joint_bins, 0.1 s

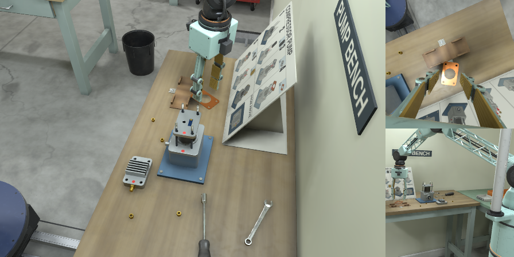R joints -25 63 65 3 53 54, 921 421 52, -4 2 -100, 51 86 0, 72. Torso joints 164. Base. Camera 1027 -374 725, -12 67 -74, 98 20 2

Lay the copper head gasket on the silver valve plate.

126 127 134 115 118 140 105 128 128 128 128
